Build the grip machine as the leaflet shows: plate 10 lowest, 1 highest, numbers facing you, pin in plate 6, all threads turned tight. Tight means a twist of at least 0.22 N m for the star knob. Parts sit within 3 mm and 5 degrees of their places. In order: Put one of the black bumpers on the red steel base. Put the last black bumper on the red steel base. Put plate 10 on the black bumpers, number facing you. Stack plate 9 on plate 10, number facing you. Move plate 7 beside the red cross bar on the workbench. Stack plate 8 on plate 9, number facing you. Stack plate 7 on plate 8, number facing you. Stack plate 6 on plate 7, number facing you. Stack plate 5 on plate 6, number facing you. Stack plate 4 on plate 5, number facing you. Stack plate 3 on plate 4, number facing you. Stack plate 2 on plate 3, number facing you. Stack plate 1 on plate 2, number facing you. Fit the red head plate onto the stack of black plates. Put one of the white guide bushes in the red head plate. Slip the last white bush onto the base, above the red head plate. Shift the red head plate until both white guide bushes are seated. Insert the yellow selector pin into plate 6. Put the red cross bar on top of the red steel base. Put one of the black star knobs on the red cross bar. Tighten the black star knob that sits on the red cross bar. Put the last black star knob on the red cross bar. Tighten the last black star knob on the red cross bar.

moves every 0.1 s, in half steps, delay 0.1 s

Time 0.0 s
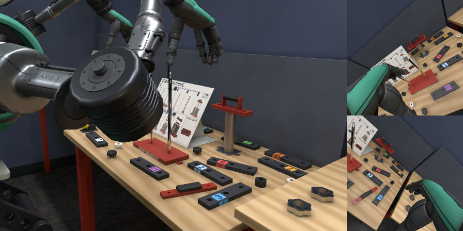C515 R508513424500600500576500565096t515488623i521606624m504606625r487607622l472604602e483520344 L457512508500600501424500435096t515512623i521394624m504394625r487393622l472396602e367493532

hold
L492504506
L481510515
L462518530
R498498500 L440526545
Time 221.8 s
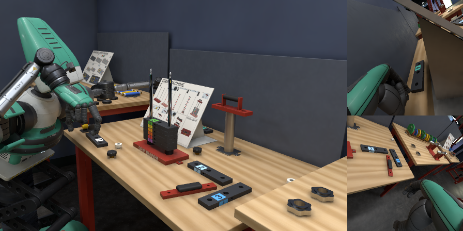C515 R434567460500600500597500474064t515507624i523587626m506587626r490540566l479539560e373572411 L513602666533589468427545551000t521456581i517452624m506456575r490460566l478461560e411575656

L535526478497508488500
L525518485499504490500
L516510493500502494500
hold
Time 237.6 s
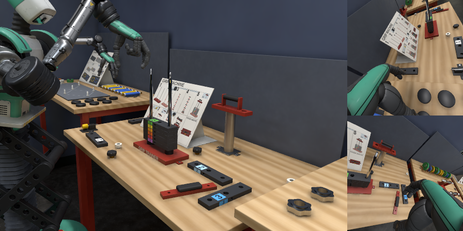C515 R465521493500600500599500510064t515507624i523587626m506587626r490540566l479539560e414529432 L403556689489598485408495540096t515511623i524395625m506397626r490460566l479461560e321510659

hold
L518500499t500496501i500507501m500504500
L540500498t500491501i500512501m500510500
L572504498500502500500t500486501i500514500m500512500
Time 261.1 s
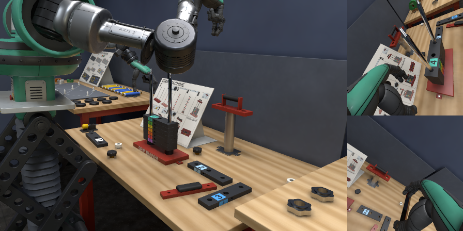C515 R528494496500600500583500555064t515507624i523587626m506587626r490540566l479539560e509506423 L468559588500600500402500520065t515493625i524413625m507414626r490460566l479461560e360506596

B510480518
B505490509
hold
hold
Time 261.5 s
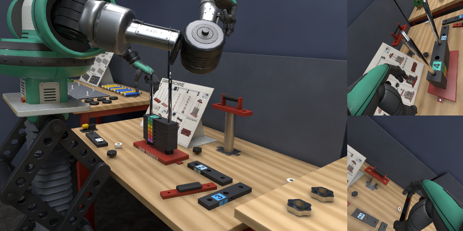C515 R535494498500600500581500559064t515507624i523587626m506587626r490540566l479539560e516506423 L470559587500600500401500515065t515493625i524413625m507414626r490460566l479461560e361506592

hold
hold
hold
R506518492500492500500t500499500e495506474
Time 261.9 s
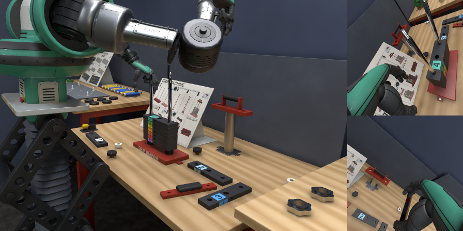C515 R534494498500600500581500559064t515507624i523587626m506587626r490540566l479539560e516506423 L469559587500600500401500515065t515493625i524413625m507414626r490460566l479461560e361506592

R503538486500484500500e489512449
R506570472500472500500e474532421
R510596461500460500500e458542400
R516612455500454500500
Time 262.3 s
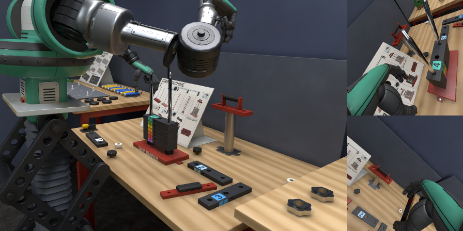C515 R535505494500600499571500571065t515507624i523587626m506587626r490540566l479539560e510511408 L469559587500600500401500515065t515493625i524413625m507414626r490460566l479461560e361505592

R515622453500450500500
R515624453502450502500
R513622453500450502500
R513622453500450500500
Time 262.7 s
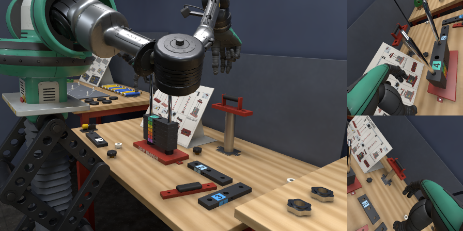C515 R538530485500600500542500591065t515507624i523587626m506587626r490540566l479539560e498513389 L469559587500600500401500515065t515493625i524413625m507414626r490460566l479461560e361505592

R513624453500450500500
R513626453500450502500
R513626453500448502500
R513624453500448500500
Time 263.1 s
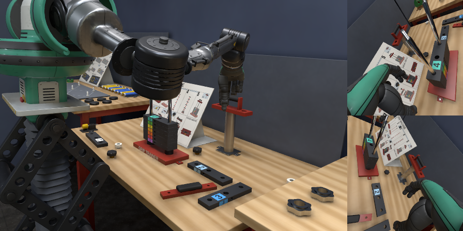C515 R541556476500600500507500600065t515507624i523587626m506587626r490540566l479539560e492518385 L469559587500600500401500515065t515493625i524413625m507414626r490460566l479461560e361505592

R511624453500448500500
R511622453500448500500
R512622455500450500500
R512618455500452500500
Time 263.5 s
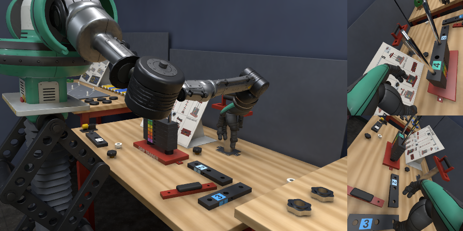C515 R544582466500600500471499596065t515507624i523587626m506587626r490540566l479539560e492528391 L469559587500600500401500515065t515493625i524413625m507414626r490460566l479461560e361505592

R510608459500454500500
R508580469498464500500
R505552482498476500500
R501526490
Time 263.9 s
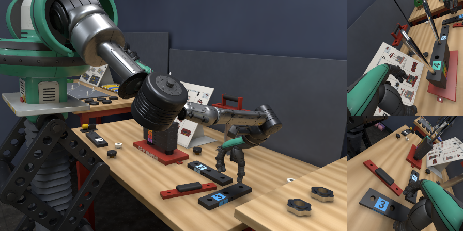C515 R547602459499600500445500583065t515507624i523587626m506587626r490540566l479539560e494534401 L469559587500600500401500515065t515493625i524413625m507414626r490460566l479461560e361505592

R500508496
hold
hold
hold
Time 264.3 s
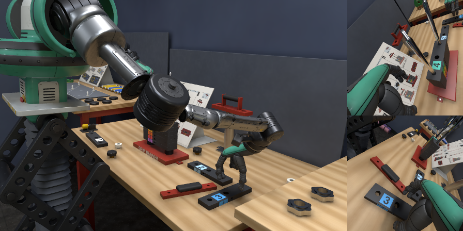C515 R547604458500600500442500582065t515507624i523587626m506587626r490540566l479539560e494534402 L469559587500600500401500515065t515493625i524413625m507414626r490460566l479461560e361505592

hold
hold
R500500502
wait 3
R498510504500498500500
R496522508t500503500i500499499m500497499
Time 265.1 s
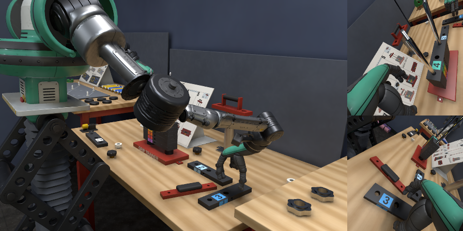C515 R547605458500600500442500582065t515507624i523587626m506587626r490540566l479539560e494535402 L469559587500600500401500515065t515493625i524413625m507414626r490460566l479461560e361505592

R493536512502498500500t500506500i500496499m500495499
R493544512i500495500m500495500
R492544506500498500500t500505500i500494500m500495500
R494536502t500504500i500494500m500495500
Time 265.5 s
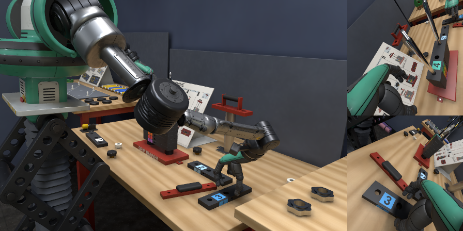C515 R546613461500600500441500581054t515513624i523581625m506581625r490540566l479539560e494538407 L469559587500600500401500515065t515493625i524413625m507414626r490460566l479461560e361506592

R496524498t500504500i500495500m500495500
R498516498t500504500i500500501m501500500
R500508496t500504500i500501500
Rt500504500m500501500
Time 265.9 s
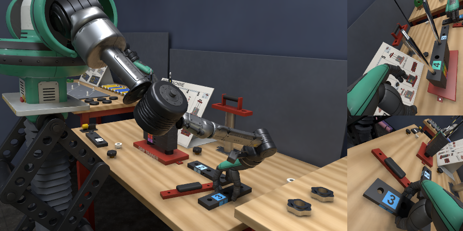C515 R545617461500600500441500581048t515517624i523580626m507580625r490540566l479539560e494539409 L469559587500600500401500515065t515493625i524413625m507414626r490460566l479461560e361505592

Rt500504500
Rt500500499
R500500500t501512498i500492500m500492499r500501499l500500498
Rt502525494i499486499m500486497r500500497l500500497
Rt503534490i499481497m500482495
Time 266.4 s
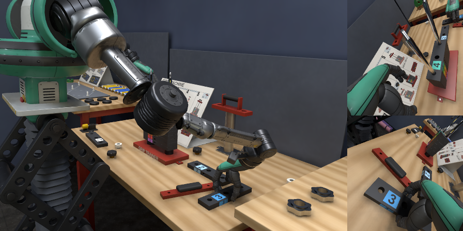C515 R545617461500600500441500581044t515520624i524579625m506579625r490540564l479539558e494539409 L469559587500600500401500515065t515493625i524413625m507414626r490460566l479461560e361505592

Rr500500497l501501497
Rt503534489i498481496m499482495r500500497
Rr500500497l501501498
Rr500500497l500500498
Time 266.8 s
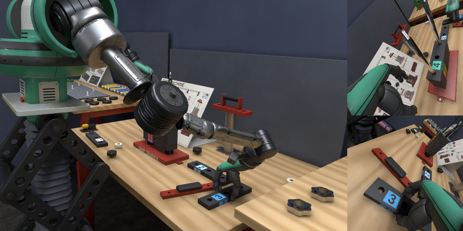C515 R545617461500600500441499581043t515521624i523579625m506579625r490540561l479540555e494539409 L469559587500600500401500515065t515493625i524413625m507414626r490460566l479461560e361505592

hold
Rr500501497l500500498
R502490500
R502482500
R500468502r499501499l500501499
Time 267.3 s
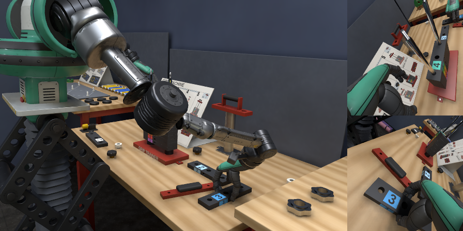C515 R545617460500600500441500581043t515521624i523578625m506578625r490541557l479540552e494539408 L469559587500600500401500515065t515493625i524413625m507414626r490460566l479461560e361506592

R498452506500502498500
R493428510500508498500
R487416515500514500500r500502499l500501499
R479410525502518500500
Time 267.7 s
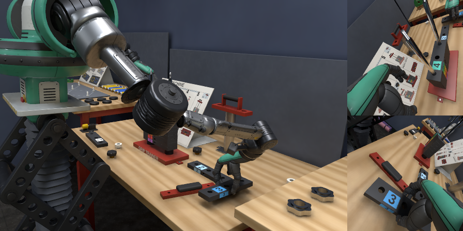C515 R544607462501600500444501583043t515521624i523578625m506578625r490542557l478541552e492536401 L469559587500600500401500515065t515493625i524413625m507414626r490460566l479461560e361505592

R472408534500522500500
R466402542500526500500e493466452
R462398546500530500500e496464456
R461396550502530500500e498464464
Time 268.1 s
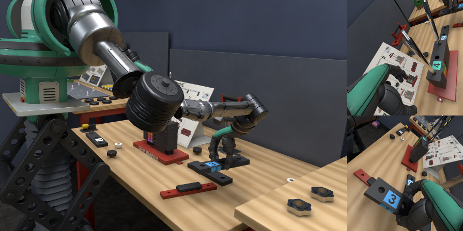C515 R538588469500600500459501591043t515521624i523578625m506578625r490543556l478542551e490529391 L469559587500600500401500515065t515493625i524413625m507414626r490460566l479461560e361506592

R461394552502528498500e503468476
R463394552500526500500e509470485
R463396552500526500500e514474493
R463398554502526500500e516480501
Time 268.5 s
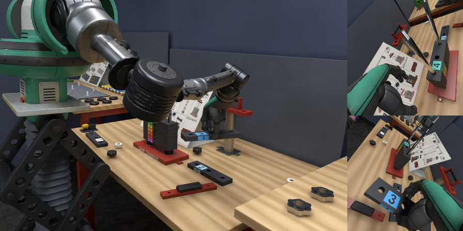C515 R530568479500600499478501597043t515521624i523578625m506578625r490543556l478542551e492523387 L469559587500600500401500515065t515493625i524413625m507414626r490460566l479461560e361506592

R461398556502528500500
R459398556500528500500
R457400558500528500500
R457402560502528500500
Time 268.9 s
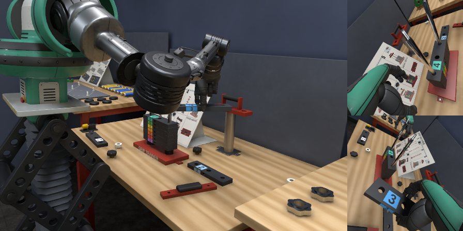C515 R521548490500600499497501600043t515521624i523578625m506578625r490543556l478542551e497522392 L469559587500600500401500515065t515493625i524413625m507414626r490460566l479461560e361506592

R457404562502530500500
R453408565502532500500
R452412569502536500500
R448420575500540500500
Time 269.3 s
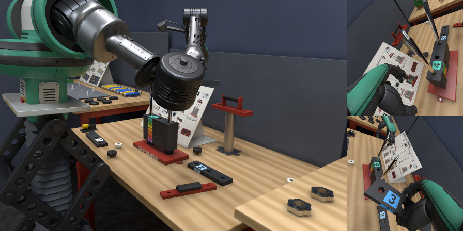C515 R512530503500600499519500598043t515521624i523578625m506578625r490543556l478542551e506523409 L469559587500600500401500515065t515493625i524413625m507414626r490460566l479461560e361506592

R446430581500542500500
R445448587502546500500
R447464591502550500500e519464627
R451486591502550500500e516442607
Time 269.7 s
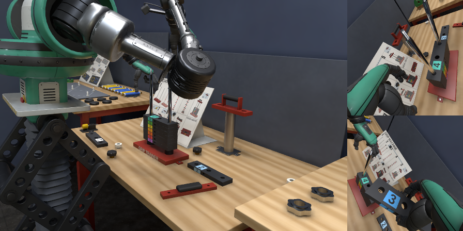C515 R501519521500600499548501587043t515521624i523578625m506578625r490543556l478542551e512519437 L469559587500600500401500515065t515493625i524413625m507414626r490460566l479461560e361506592

R459502586500550498500e511430594
R468514574500544498500t502534489e504436578
R477516561502536500500e497450562
R486514543502526500500e494468544
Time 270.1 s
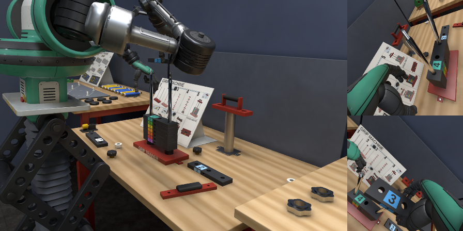C515 R494521538500600499574501567043t515521624i523578625m506578625r490543556l478542551e513506454 L469559587500600500401500515065t515493625i524413625m507414626r490460566l479461560e361506592

R491510527502516500500e495482526
R497502512502508500500e499488512
Re500494504
hold
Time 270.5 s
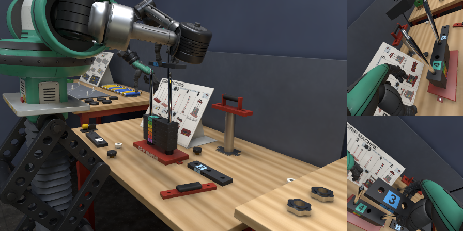C515 R493524543500600499581500558043t514521624i523578625m506579625r490543556l478542551e512504458 L469559587500600500401500515065t515493625i524413625m507414626r490460566l479461560e361506592

hold
hold
hold
R498492498
R496492496
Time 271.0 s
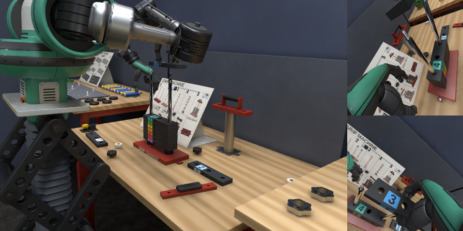C515 R493524543500600500581500558043t514521624i523578625m506579625r490543556l478542551e512504458 L469559587500600500401500515065t515493625i524413625m507414626r490460566l479461560e361506592

hold
R498492498
hold
hold
Re502486500
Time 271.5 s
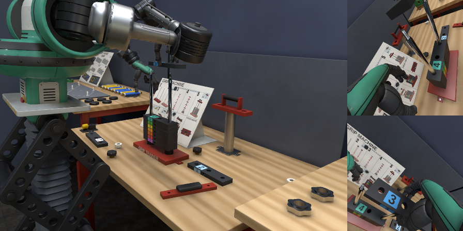C515 R492524543500600500581500558043t514521624i523578625m506579625r490543556l478542551e512504458 L469559587500600500401500515065t515493625i524413625m507414626r490460566l479461560e361506592

R498492500e508466494
Re510452491
Re509448489
hold
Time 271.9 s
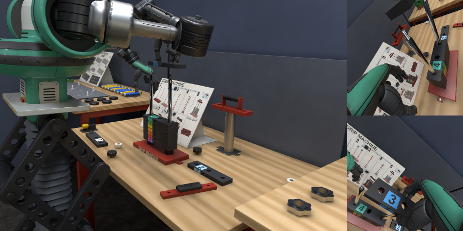C515 R492524543500600500581501558043t514521624i523578625m506579625r490543556l478542551e514496456 L469559587500600500401500515065t515493625i524413625m507414626r490460566l479461560e361505592

hold
hold
R494494506502500498500
R487498515
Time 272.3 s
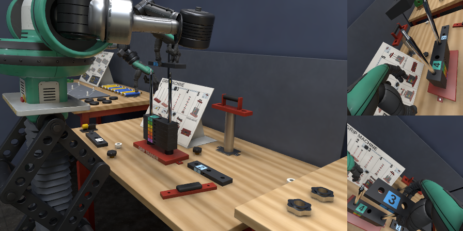C515 R492524543500600500581500558043t514521624i523578625m506579625r490543556l478542551e514495456 L469559587500600500401500515065t515493625i524413625m507414626r490460566l479461560e361505592

R477504525504498498500e491496525
R474506533504498496500e488498533
R474508531506500496500e488500531
R479510523504500496500
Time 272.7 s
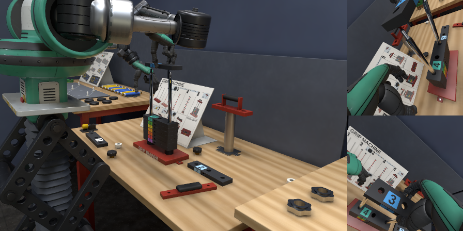C515 R488527550502600502581497559043t514521624i523578625m506579625r490543556l478542551e512495462 L469559587500600500401500515065t515493625i524413625m507414626r490460566l479461560e361506592

R489514513
R496518502
R498522498502500500500
R498522498
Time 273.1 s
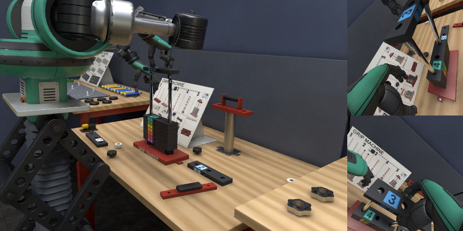C515 R486532552503600503581496559043t514521624i523578625m506579625r490543556l478542551e511498464 L469559587500600500401500515065t515493625i524413625m507414626r490460566l479461560e361506592

R498514498
R500508498
R498500498t504534488
R498496498
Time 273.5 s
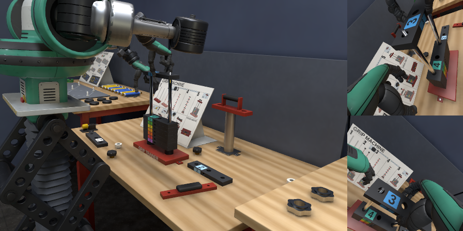C515 R486536552503600504581495559043t514521624i523578625m506579625r490543556l478542551e511499463 L469559587500600500401500515065t515493625i524413625m507414626r490460566l479461560e361506592

hold
hold
R500506498
R500520498
